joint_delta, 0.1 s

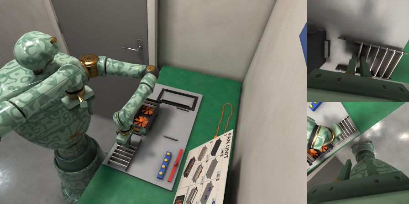R joints 132 9 -86 108 -91 107 -111, 312 30 293, 0 1 -100, -4 -100 -1, 40. L joints 93 40 -98 118 -129 98 68, 415 144 38, 0 0 -100, 32 -95 0, 13. Torso joints 294. Camera 887 -198 918, -46 53 -71, 76 65 -1

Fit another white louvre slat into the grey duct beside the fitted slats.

L500500500501500500500487
